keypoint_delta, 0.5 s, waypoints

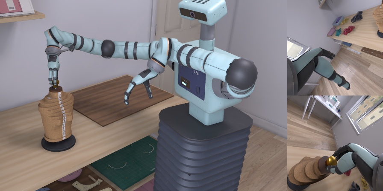R -353 589 1351, 1 100 -1, 3 -1 -100, 27, tips 13 20 105, 18 61 106, 3 58 106. L 14 512 1064, 0 100 0, 86 0 51, 81, tips 13 10 103, 18 -89 104, 3 -90 105. Base. Camera 1668, 3 42 90, 100 -6 0

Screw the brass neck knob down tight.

R502500499509499485489500520t500512498i500493499m500497499 L501500500500499501500499501 B500500500
